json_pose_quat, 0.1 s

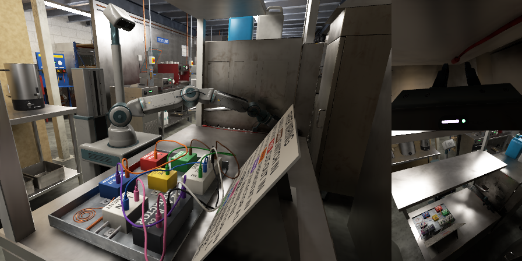R 862 396 27, 77 30 -57, -36 93 -1, 34. Base. Camera 865 -839 356, -39 88 -28, 91 41 1
{"arm": {"position": [0.862, 0.396, 0.027], "rotation": [0.459, -0.166, 0.869, 0.083], "gripper": 0.034}, "base": [0.000, 0.000, 0.000]}

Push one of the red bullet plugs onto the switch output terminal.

{"arm": {"position": [0.866, 0.397, 0.015], "rotation": [0.460, -0.166, 0.868, 0.085]}}
